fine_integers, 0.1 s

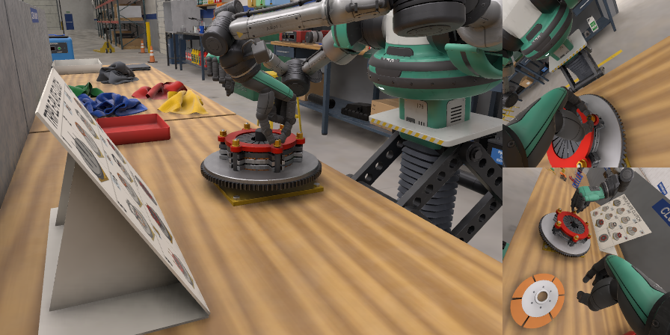R 423 -273 166, 0 0 -100, 49 87 0, 10, tips 15 29 125, 15 64 126, 6 44 75, -10 40 66, -22 39 59. L 451 79 123, 1 0 -100, 99 13 1, 1, tips 15 -37 123, 16 -61 125, 7 -44 64, -10 -42 57, -22 -41 52. Base. Camera 797 820 342, -35 -88 -32, -93 37 -1
42280,-27250,16551,-8028,-30348,-33,952,1518,2949,12456,1517,6441,12572,609,4360,7457,-1000,4043,6609,-2170,3946,5937,45067,7935,12326,20639,23635,118,102,1507,-3660,12300,1592,-6098,12504,679,-4426,6403,-980,-4171,5710,-2154,-4090,5229,0,0,0

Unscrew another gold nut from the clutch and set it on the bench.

42301,-27234,16545,-8027,-30349,-25,957,1498,2959,12485,1494,6429,12570,602,4348,7496,-1006,3981,6650,-2136,3904,6013,45085,7938,12315,14447,27896,-6,0,1607,-4360,12100,1692,-5198,12204,676,-4459,6397,-1064,-4222,5709,-2144,-4169,5150,12,-5,-2
